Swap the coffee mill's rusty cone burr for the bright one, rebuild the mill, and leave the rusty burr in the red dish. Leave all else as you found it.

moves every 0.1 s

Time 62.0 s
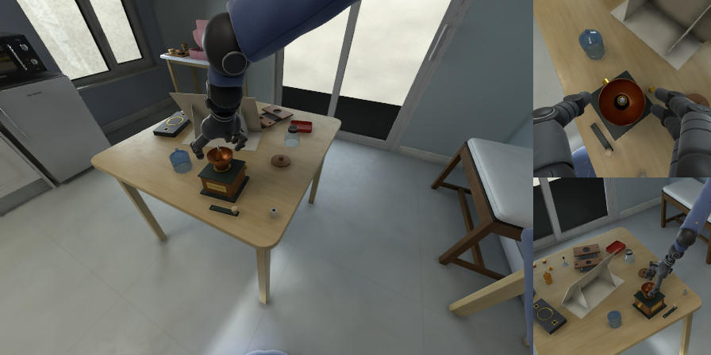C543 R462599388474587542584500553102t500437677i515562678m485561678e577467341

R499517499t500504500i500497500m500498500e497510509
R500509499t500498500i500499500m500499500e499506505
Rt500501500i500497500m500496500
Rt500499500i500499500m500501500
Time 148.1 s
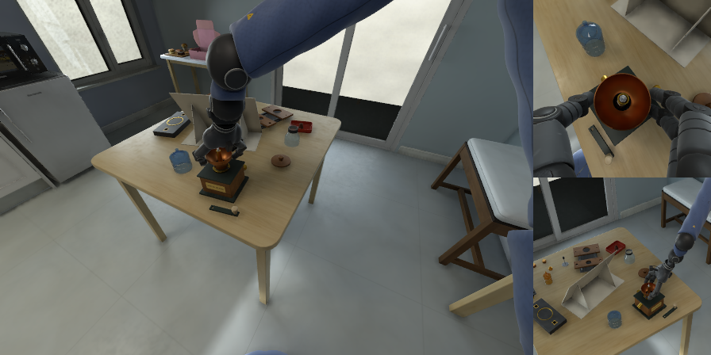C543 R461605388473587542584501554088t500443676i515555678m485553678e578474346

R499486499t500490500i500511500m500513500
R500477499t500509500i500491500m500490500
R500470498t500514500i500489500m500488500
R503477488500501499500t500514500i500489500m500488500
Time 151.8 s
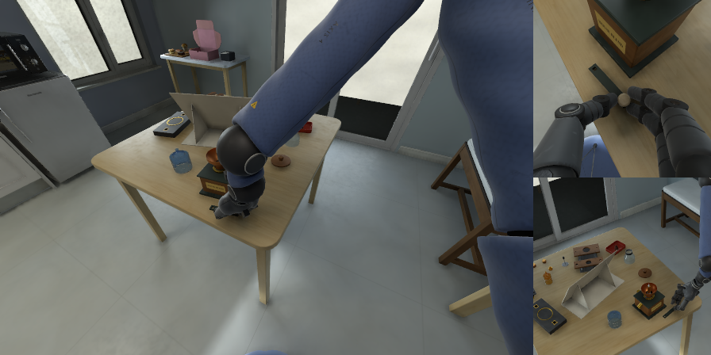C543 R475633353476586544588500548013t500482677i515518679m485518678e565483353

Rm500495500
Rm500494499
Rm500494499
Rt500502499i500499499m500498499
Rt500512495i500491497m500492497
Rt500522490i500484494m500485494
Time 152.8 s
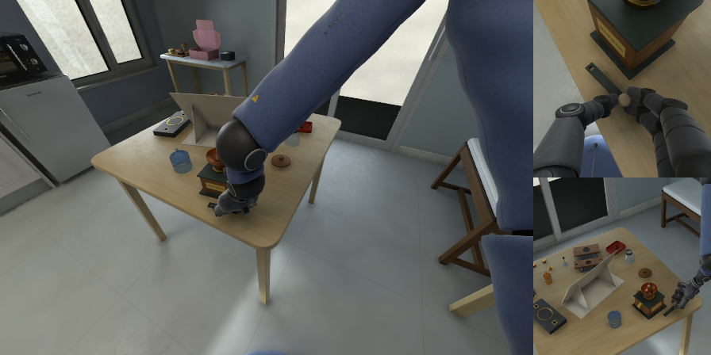C543 R475629353476586544588500548008t500484676i515516678m485513678e566480351

R499481499t500525488
R499489499
hold
hold
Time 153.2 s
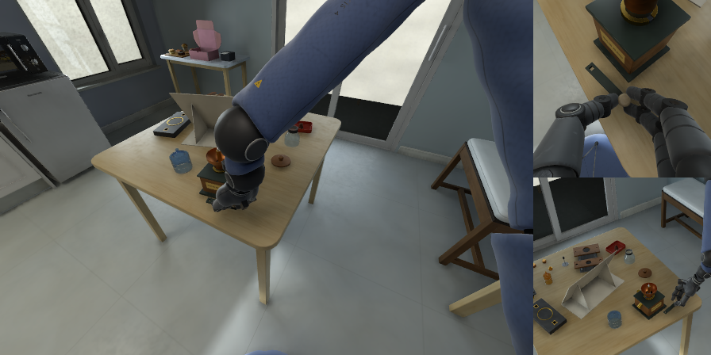C543 R475625353476587544588500548008t500484676i515516678m485513678e569476349

R499490500500500499500e505492495
R500479500500501499500e509484488
R500469502e515479483
R500462505499502499500e520478480
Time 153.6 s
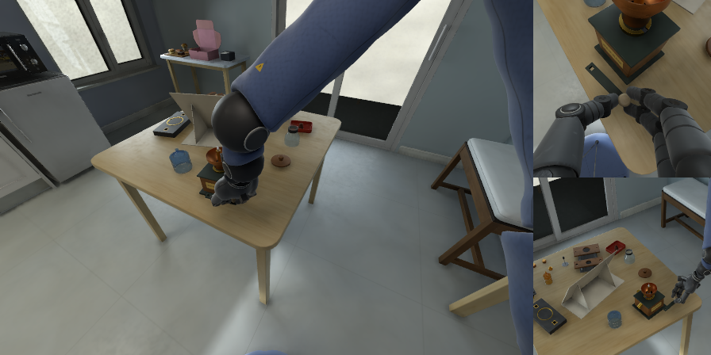C543 R475619354477587544588500547008t500484676i515516678m485513678e571470344

R501457512499502499500e525477478
R503454519500503499500e527479477
R505456525500503498500e526484480
R505461529499503498500e523489484
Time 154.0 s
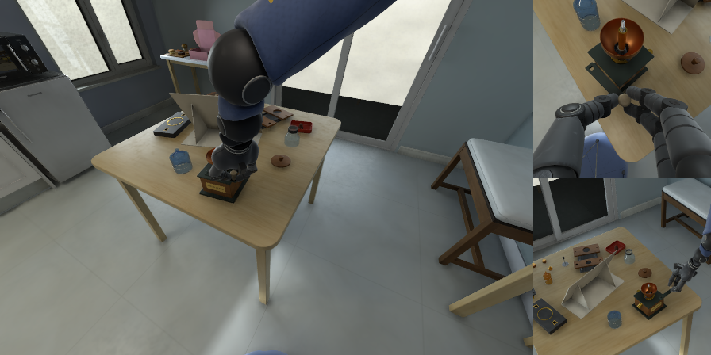C543 R477598362480588544590498544008t500484676i515516678m485513678e582460334

R504468530499503499500e519493488
R504475528500503499500e512497493
R503482522501503499500
R502488514501502499500
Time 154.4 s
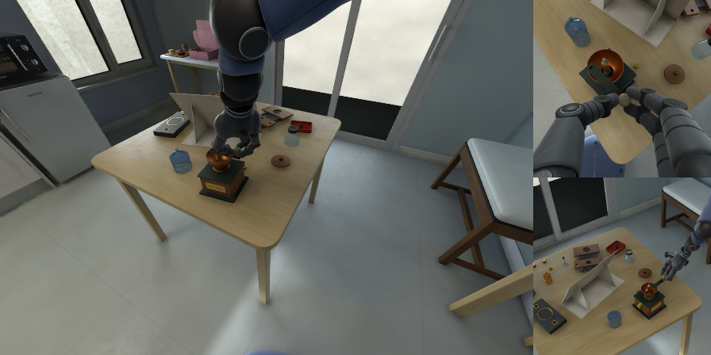C543 R479588373483588544592497540008t500484676i515516678m485513678e587458330

R501494506
hold
R499499500
hold
hold
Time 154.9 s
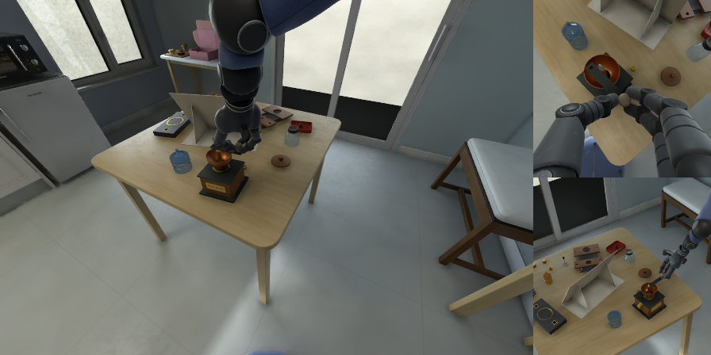C543 R479586376485588544592497539008t500484676i515516678m485513678e588458330

hold
R501498505500500499500
R503497510499500498500
R503500510
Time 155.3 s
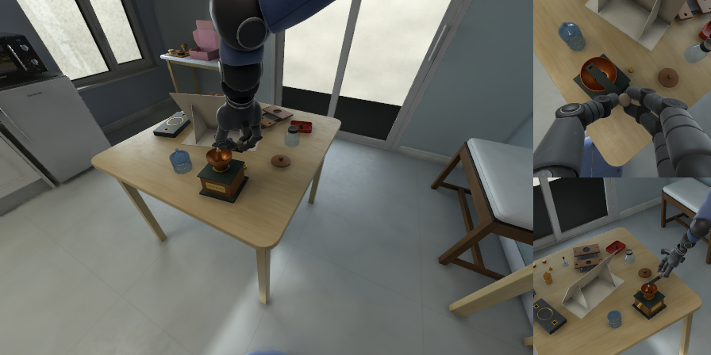C543 R481586379486589544592495539008t500484676i515516678m485513678e588458330

R502503506
R500505502
R499506499
R499506498
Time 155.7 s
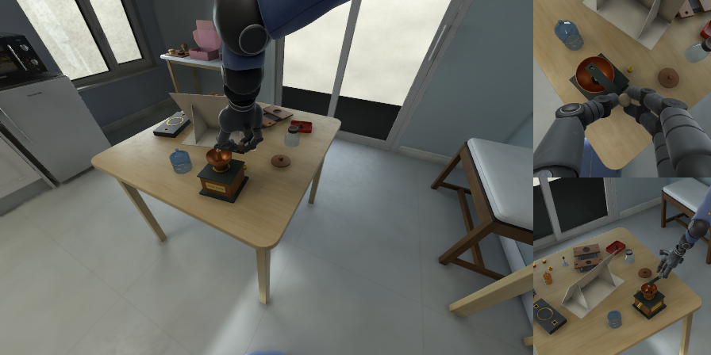C543 R481589380486589543592495539008t500484676i515516678m485513678e588460332

R499506499
R500503500
R501501500
R500500498
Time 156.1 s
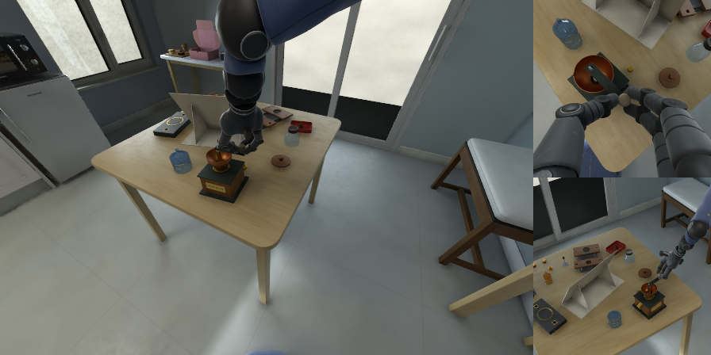C543 R481591381486589544592496539008t500484676i515516678m485513678e588461333

R498500496500500499500
R498499498
R499499501e500500500
R499500500e500501500
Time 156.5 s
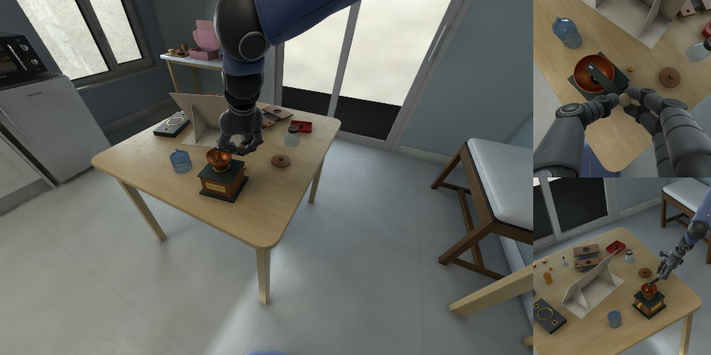C543 R481591381486589544592495539008t500484676i515516678m485513678e587461333

R499501497e500501501
R499501498
R500502500
R501502500
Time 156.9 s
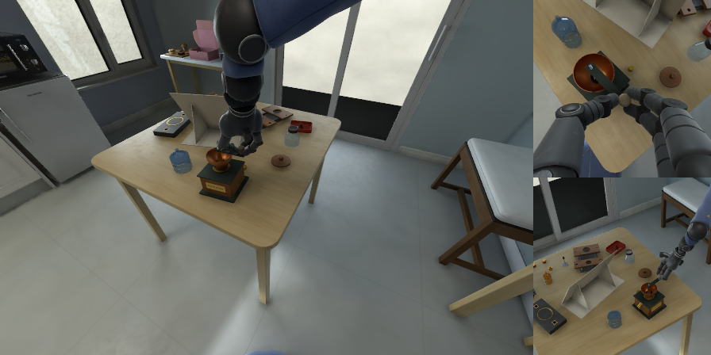C543 R481592381486589544592495539008t500484676i515516678m485513678e587461333

R500502499
hold
hold
hold
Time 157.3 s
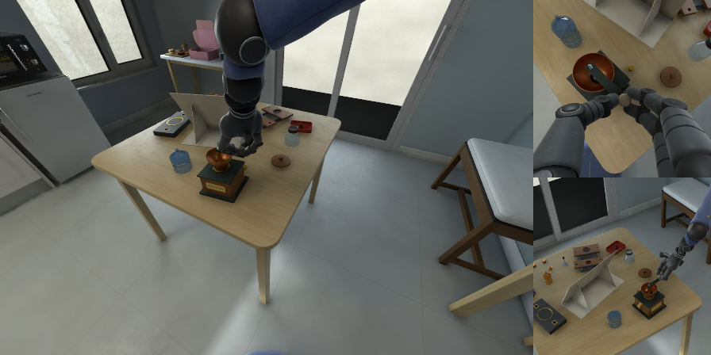C543 R481592380486589544592495539008t500484676i515516678m485513678e587461333

R501502498501500504500
R503505498503500509500
R504507497504500511500
R504507497504500511500t500518492i500483493m500485494
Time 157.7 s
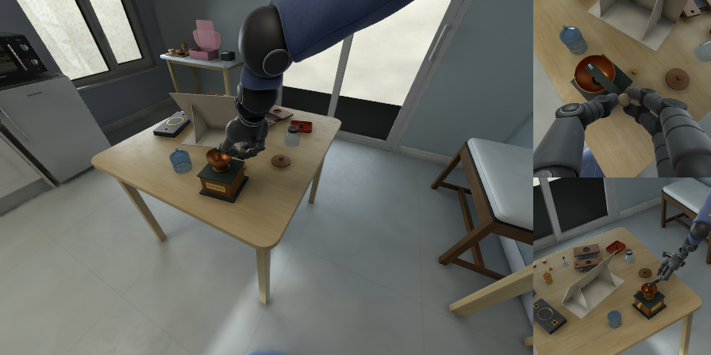C543 R482595380475584548592506539008t500484676i515515678m485513678e596466335

R502504498502500507500t500507497i500494498m500495498
R501501498t500499500i500501500m500501500
Rt500499500i500503500m500503500
Rt500498500i500504500m500504500
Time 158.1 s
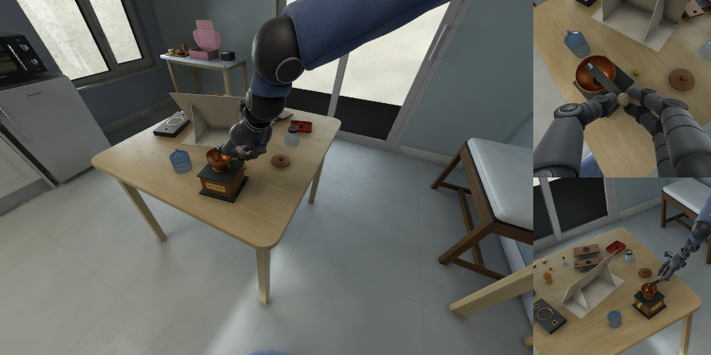C543 R482596380471583548592509539013t500481677i515517678m485515678e601470336

Rt500497499i500505500m500505500
Rt500489499i500512500m500514500
Rt500488500m500512500
Rt500492500i500507500
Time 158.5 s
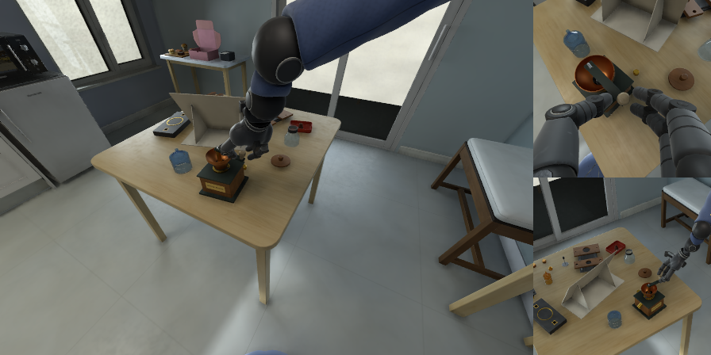C543 R482596380471583548592509539034t500471676i515528678m485526678e601470336

Ri500502500
R499498499t500496500i500504500m500505500
R499493499t500495500i500505500m500506500e502496496
R499486499m500505500
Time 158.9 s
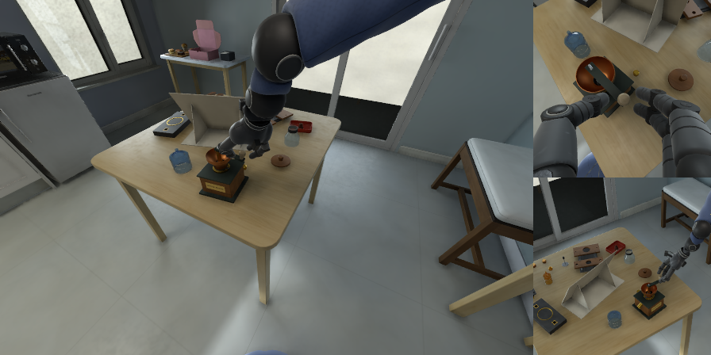C543 R482595380471583548592509539042t500467676i515531678m485531678e601469335

R499481499
R499479499
R499482500499501499500
R498487500
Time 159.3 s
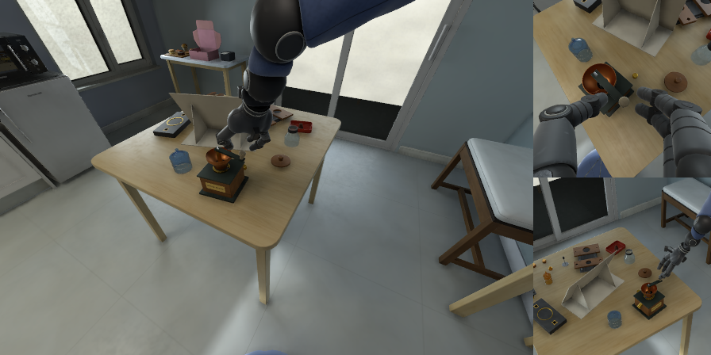C543 R482586380472583548592509538047t500465676i515534678m485534678e602465331

R498493499
hold
hold
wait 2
Rt500492503i500508502m500508502
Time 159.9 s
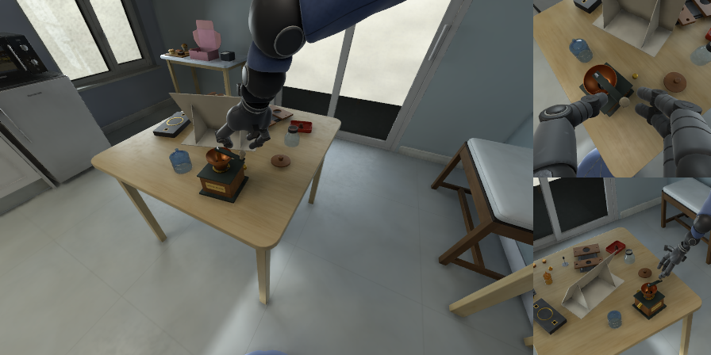C543 R482585380472583548592509538047t500465676i515534678m485534678e602464331

Rt500474506i500526505m500526505
Rt500455503i500539503m500539503
Rt500453498i500548498m500548498
hold
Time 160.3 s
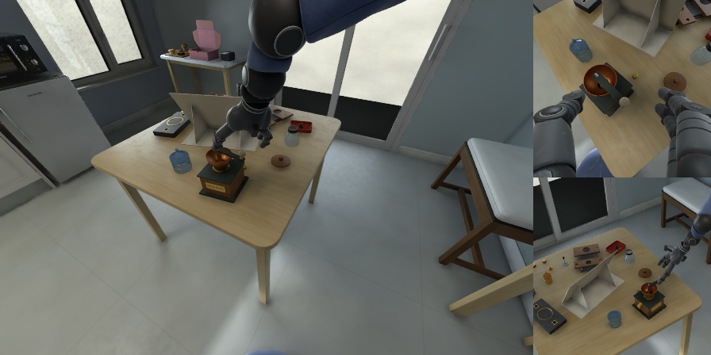C543 R482585380472583548592509538138t500418680i515578681m485578682e602464331

Rt500484496i500520496m500520496
Rt500494498
hold
R499498500499501500500t500499499
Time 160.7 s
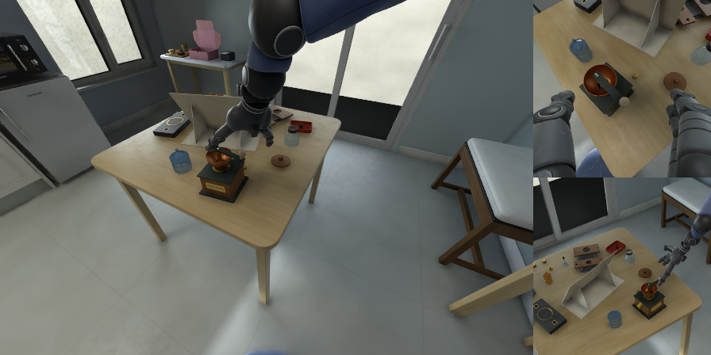C543 R482585380472584548592509538152t500408677i515590679m485590679e602464331

R499492501498502500500
R498488504497502499500t500504499i500496499m500496499
R497491512495504498500t500512500i500488500m500488500e491496500
R495498519493506497500t500512500
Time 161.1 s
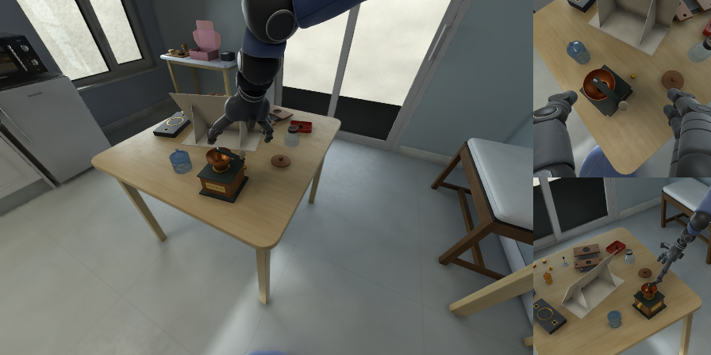C543 R481582384476587544594509533143t500416677i515582679m485582679e600463330

R494504524493506497500t500511500i500489500m500489500
R494508525493506497500t500508499i500490499m500490499
R495508525492506497500t500506499i500490499m500490499
R495508524492507497500t500505500i500490500m500490500
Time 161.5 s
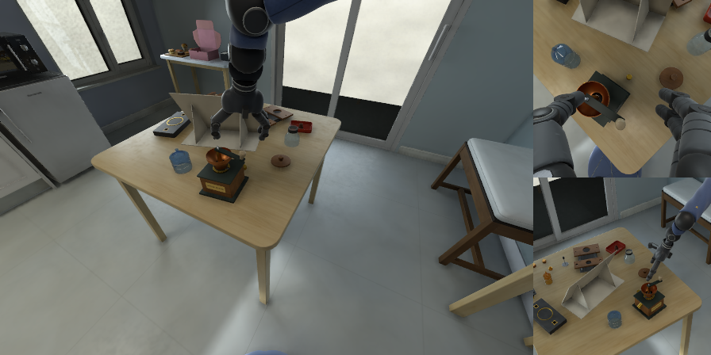C543 R480586394483592536597509524122t500426676i515570678m485570678e592465336

R495509524493507497500t500506500i500488500m500488500
R495511524493506497500t500507500i500488500m500488500e476510514
R495512523493506497500t500508500i500489500m500489500
R495514522493507497500t500509500i500488500m500488500
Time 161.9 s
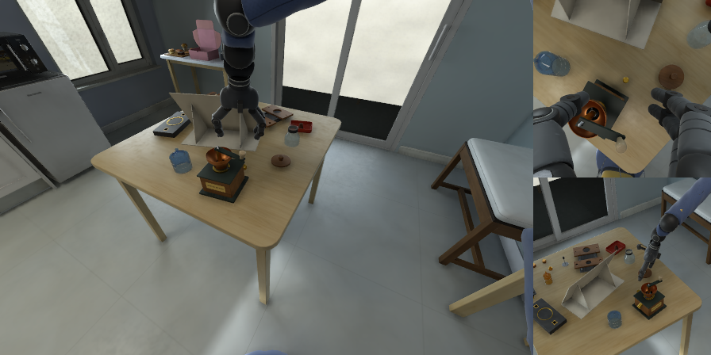C543 R478591404490596525599507513102t500433676i515557678m485557678e582469342

R496518521493507497500t500509500i500488498m500488498
R497521520493506497500t500509500i500488494m500488494
R496523516494505497500t500509500i500488488m500488488
R497525512495505497500t500509500i500487484m500487484
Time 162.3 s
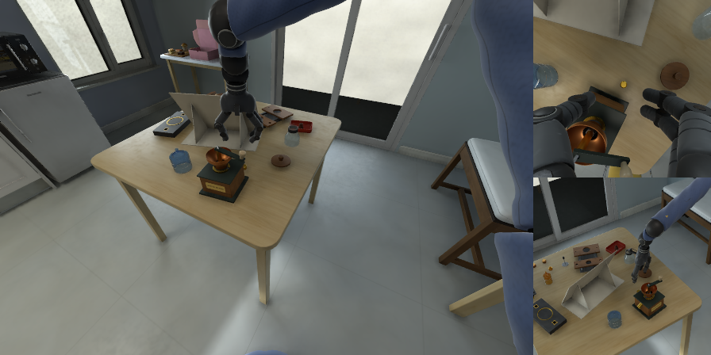C543 R477602413497599514600503503072t500445677i515540670m485540670e572477349

R498527508495505498500t500509499i500489488m500489488
R498528505495504498500t500512491i500496493m500496493
R499528503496504498500t500512487i500498498m500498498
R499528501497503499500t500512484i500497499m500497499
